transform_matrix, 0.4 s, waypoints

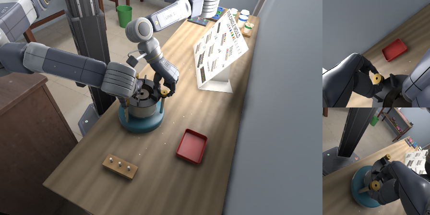R 460 -61 168, -1 1 -100, -82 57 1, 10, tips 16 29 124, 15 65 125, 6 45 63, -10 43 56, -22 42 51. L 490 86 169, 0 1 -100, -82 -57 0, 11, tips 14 -28 124, 15 -64 125, 7 -45 62, -10 -43 56, -22 -42 51. Base. Camera 847 -221 649, -48 41 -77, 55 83 10
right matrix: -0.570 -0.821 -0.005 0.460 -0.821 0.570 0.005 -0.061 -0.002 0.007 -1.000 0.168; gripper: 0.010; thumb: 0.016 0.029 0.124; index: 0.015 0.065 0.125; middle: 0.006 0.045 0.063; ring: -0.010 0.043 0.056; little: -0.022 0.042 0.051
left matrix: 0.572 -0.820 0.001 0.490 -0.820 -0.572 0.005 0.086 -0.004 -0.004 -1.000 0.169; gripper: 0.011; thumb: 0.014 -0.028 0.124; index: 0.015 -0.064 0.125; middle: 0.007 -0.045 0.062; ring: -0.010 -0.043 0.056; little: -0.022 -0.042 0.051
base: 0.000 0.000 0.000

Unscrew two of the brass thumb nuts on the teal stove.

right matrix: -0.573 -0.820 -0.004 0.461 -0.820 0.573 0.004 -0.060 -0.001 0.005 -1.000 0.167; gripper: 0.000; thumb: 0.016 0.049 0.118; index: 0.019 0.045 0.118; middle: 0.006 0.045 0.062; ring: -0.010 0.042 0.056
left matrix: 0.572 -0.820 -0.003 0.490 -0.820 -0.572 0.005 0.085 -0.006 -0.001 -1.000 0.169; gripper: 0.000; thumb: 0.019 -0.044 0.119; index: 0.017 -0.049 0.120; ring: -0.010 -0.042 0.056; little: -0.021 -0.042 0.051
